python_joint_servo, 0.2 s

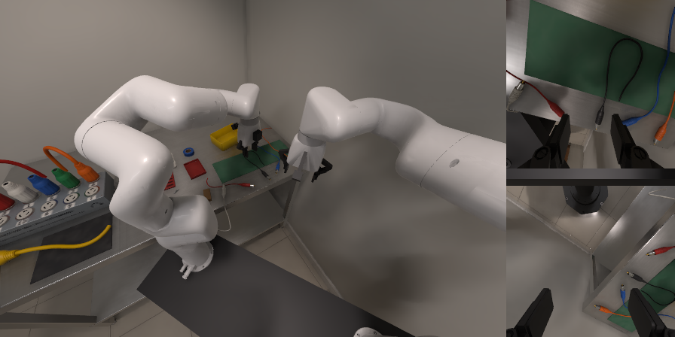R joints 45 5 4 96 0 79 -130, 388 52 208, 0 0 -100, 0 100 0, 89. L joints -33 -9 35 121 5 67 71, 494 300 139, 0 0 -100, 95 -31 0, 52. Camera -30 34 652, 61 29 -74, 43 -90 0
right.servo_j([0.788, 0.084, 0.077, 1.673, -0.007, 1.385, -2.275])
right.gripper.move(0.089)
left.servo_j([-0.575, -0.155, 0.610, 2.106, 0.095, 1.170, 1.245])
left.gripper.move(0.052)

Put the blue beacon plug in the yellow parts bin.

left.servo_j([-0.517, -0.052, 0.652, 2.050, 0.033, 1.138, 1.068])
left.gripper.move(0.048)
